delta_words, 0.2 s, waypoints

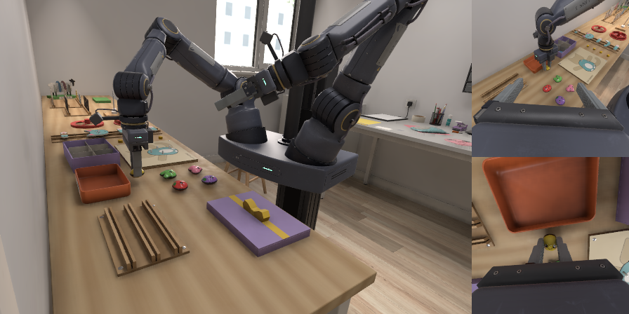R -253 295 707, 0 100 0, -48 0 88, 25. L -12 93 675, -83 53 18, 25 6 97, 110. Base. Camera 1115, 2 32 95, 100 -7 0

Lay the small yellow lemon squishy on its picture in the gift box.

R left 5 up 39 away 1 close 1 L right 0 tipaway 0 B500500500
